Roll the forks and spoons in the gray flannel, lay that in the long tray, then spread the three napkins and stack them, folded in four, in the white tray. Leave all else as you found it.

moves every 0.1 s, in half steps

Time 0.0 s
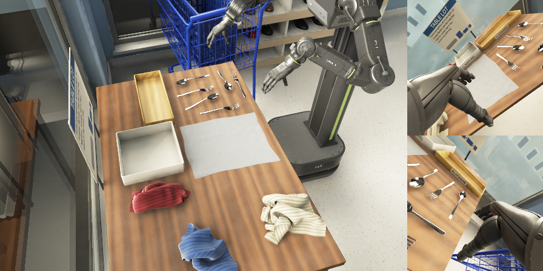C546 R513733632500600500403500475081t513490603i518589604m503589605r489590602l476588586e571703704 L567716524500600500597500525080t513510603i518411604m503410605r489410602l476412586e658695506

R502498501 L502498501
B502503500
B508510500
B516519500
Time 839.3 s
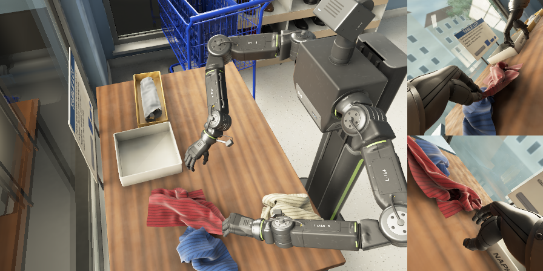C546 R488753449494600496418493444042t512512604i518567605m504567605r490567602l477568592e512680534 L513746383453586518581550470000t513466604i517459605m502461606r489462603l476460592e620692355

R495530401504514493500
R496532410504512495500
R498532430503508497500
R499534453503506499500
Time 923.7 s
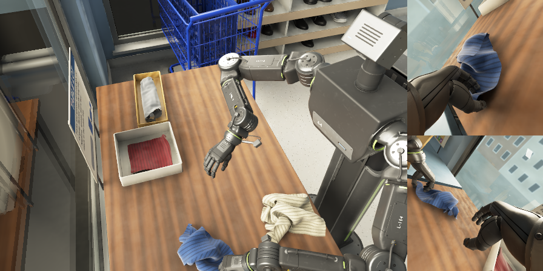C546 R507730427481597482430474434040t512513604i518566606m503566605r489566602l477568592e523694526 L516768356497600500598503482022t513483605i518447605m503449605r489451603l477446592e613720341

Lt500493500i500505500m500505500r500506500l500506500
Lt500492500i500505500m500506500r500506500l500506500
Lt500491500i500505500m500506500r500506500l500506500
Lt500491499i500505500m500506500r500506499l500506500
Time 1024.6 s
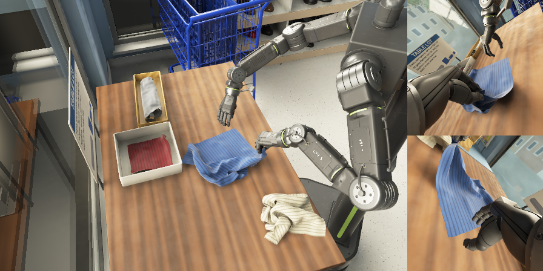C546 R522756515499600497460497408042t512512604i517567606m503567605r490567602l477569592e592685566 L550738460482598510584521450000t514468606i519457606m504458607r489462602l476460592e609687376

R500514489500500500500
hold
hold
hold
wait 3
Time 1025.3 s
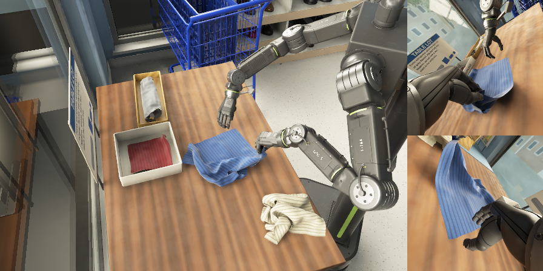C546 R521758514499600497460497408042t512512604i517567606m503567605r490567602l477569592e592686564 L550738460482598510584521450000t514468606i519457606m504458607r489462602l476460592e609687376

R503498503 L503500503
hold
hold
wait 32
R506502498500498500500
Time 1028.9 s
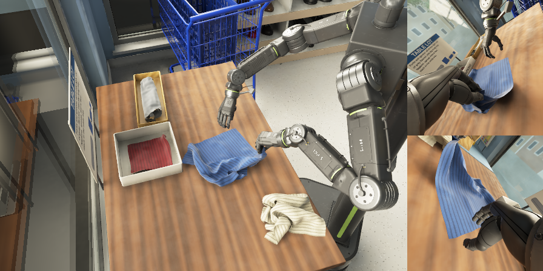C546 R522758514499600497460497408042t512512604i517567606m503567605r490567602l477569592e592686564 L550738460482598510584521450000t514468606i519457606m504458607r489462602l476460592e609687376

R507506495
R512512491500494500500
R515516488500492500500
R516520485500490500500
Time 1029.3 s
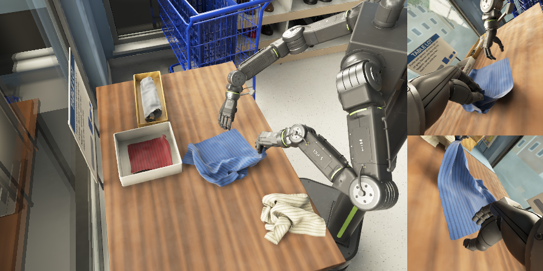C546 R523759513499600497463497407042t512512604i517567606m503567605r490567602l477569592e592687563 L550738460482598510584521450000t514468606i519457606m504458607r489462602l476460592e609687376

R516522485500490500500
R517524484500490500500
R516522487501492502500e499506486
R513520490501494502500
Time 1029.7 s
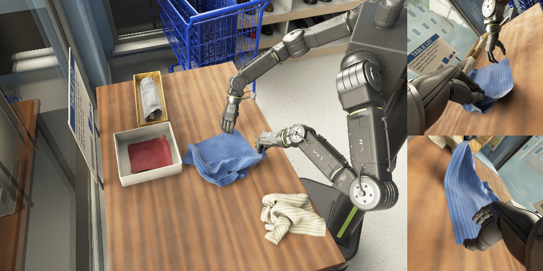C546 R525764510499600497468497405042t512512604i517567606m503567605r490567602l477569592e592689559 L550738460482598510584521450000t514468606i519457606m504458607r489462602l476460592e609687376

R510518492
R507518495500496500500
R506518498
R504514500
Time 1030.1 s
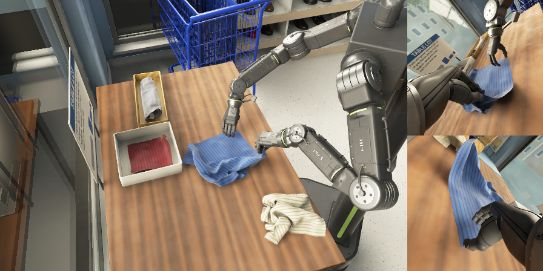C546 R526767509499600497470497405042t512512604i517567606m503567605r490567602l477569592e592690557 L550738460482598510584521450000t514468606i519457606m504458607r489462602l476460592e609687376

R503510501
hold
hold
hold
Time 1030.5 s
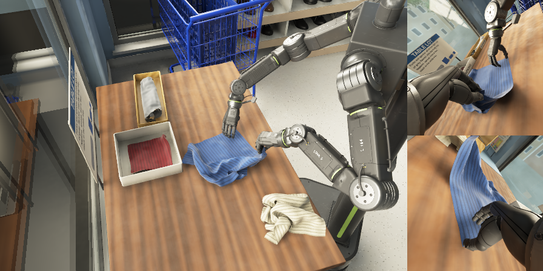C546 R526768509499600498470497405042t512512604i517567606m503567605r490567602l477569592e592691555 L550738460482598510584521450000t514468606i519457606m504458607r489462602l476460592e609687376

hold
Rt500501501i500499500m500499500r500499500l500499500
Rt500505500i500495500m500495500r500495500l500495500 L503498501
Ri500495500l500495500
Rt500505500i500494500m500495500r500495500l500495500
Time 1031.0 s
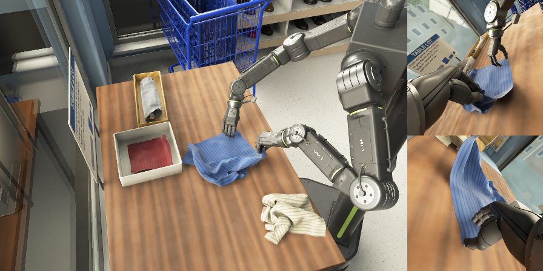C546 R526768509499600498470498405036t513514604i517562606m503562605r490563602l477564592e592691555 L550738460482598510584521450000t514468606i519457606m504458607r489462602l476460592e609687376

Rt500505500i500494500m500495500r500495500l500495500
Ri500494500m500495500r500495500l500495500
Rt500505500i500494500m500495500r500495500l500495500
Rt500505500i500494500m500495500r500495500l500495500
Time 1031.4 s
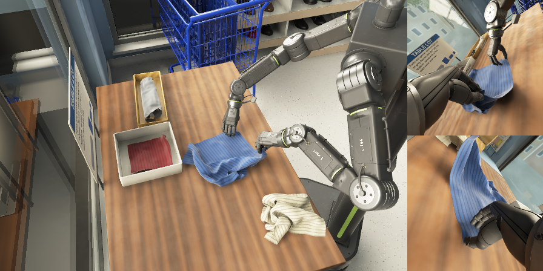C546 R526768509499600498470498405027t512516605i517555606m503556605r490557602l477558592e592691555 L550738460482598510584521450000t514468606i519457606m504458607r489462602l476460592e609687376

Rt500505500i500494500m500495500r500495500l500495500
Rt500506500i500493500m500495500r500495500l500495500
Rt500506500i500493500m500495500r500495500l500495500
Rt500506500i500493500m500495500r500495500l500495500
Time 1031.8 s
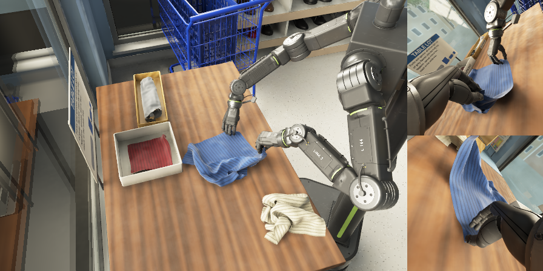C546 R526768509499600498470498405015t512521605i517547606m503550605r490551602l477552592e592691555 L550738460482598510584521450000t514468606i519457606m504458607r489462602l476460592e609687376

Rt501507500i500493499m500495500r500495500l500495500
Rt501507500i500492498m500495500r500495500l500495500
R503500501t501507500m500495500r500495500l500495500
Rt500507500i500496499m500495500r500494500l500495500
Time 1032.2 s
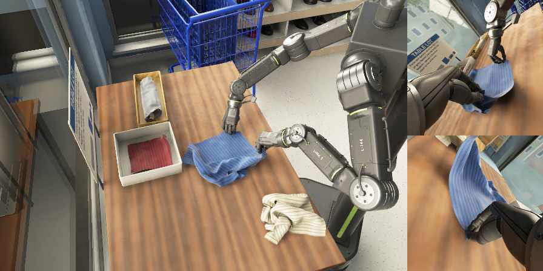C546 R526768509499600498470498405002t513527605i517540605m503544605r490544603l476546592e592691556 L550738460482598510584521450000t514468606i519457606m504458607r489462602l476460592e609687376

Rt500507500m500494500r500494500l501495500
Rt500508499m500494499r500495500l501495500
Rt500508499
Rt501514496i499494498
R503500501t502525490i498488494m501495497
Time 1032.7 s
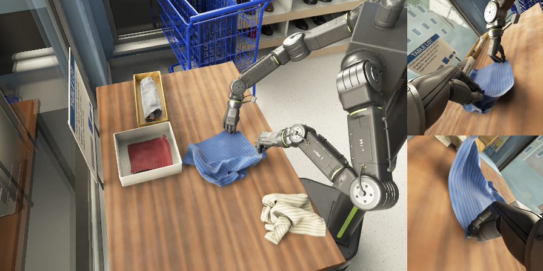C546 R526768509499600498470497405000t512530606i518541605m503539605r490539603l477540592e592691556 L550738460482598510584521450000t514468606i519457606m504458607r489462602l476460592e609687376

Rt504534483i497482491m502492495
hold
Rm502492495
hold
Rt505533483
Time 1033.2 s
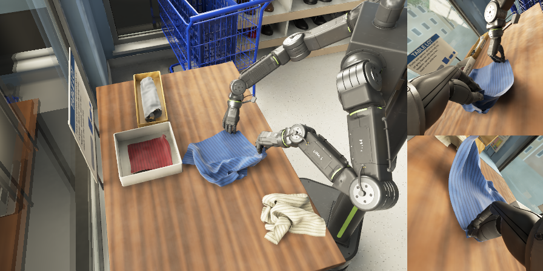C546 R526768509499600498470497405000t512532605i519540605m503539605r490538603l477540592e592691556 L550738460482598510584521450000t514468606i519457606m504458607r489462602l476460592e609687376

Rm501491495
hold
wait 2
R503496501500502500500 L500498500
R503492501t504530485i496484492m500491495 L496496500501500502500
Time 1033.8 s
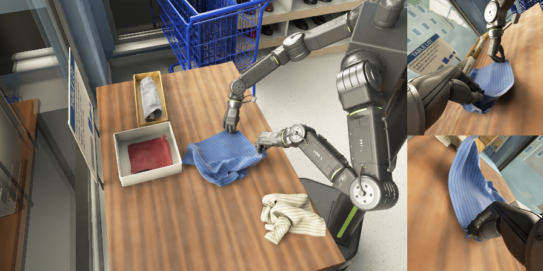C546 R526768509499600498470497405000t513532605i519540605m505539606r490538603l477540592e592691556 L550738460482598510584521450000t514468606i519457606m504458607r489462602l476460592e609687376

R503486501498502501500t503529486i497485492 L490492497501500504500
R503478503496502501500t503528487i497485493m500492496 L486488497
R503472503494504502500t503527488i497485493 L483486496502500506500
R503470503494504502500t504526488i498485493m501493496 L481484495502500506500
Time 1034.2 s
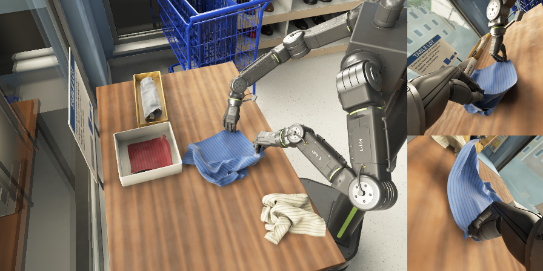C546 R526765510499600496469496405000t512532605i518541605m504539606r490538603l477540592e593690559 L548737460481597511584523450000t514468606i519457606m504458607r489462602l476460592e608686376

R503466503494504502500 L478480494503500507500
R504460505493506503500t503526489 L476476493503500507500
R506448509491508504500t503525489 L472470494505500507500
R508436514489510504500 L467462494505500507500
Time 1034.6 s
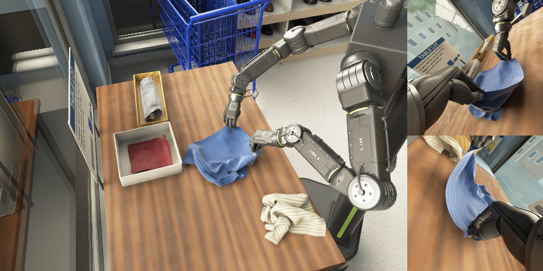C546 R526759510497600493466492406000t512532605i518541605m504539606r490538603l477540592e594688566 L543733458477596513583527451000t514468606i519456606m504458607r489462602l476460592e606684374

R509428516487512505500e515470565 L464456495506500509500
R511424517487514505500i498486494 L461454494504500509500
R511422517487514505500 L460454492504500509500
R511420517487514505500 L458452493504500509500
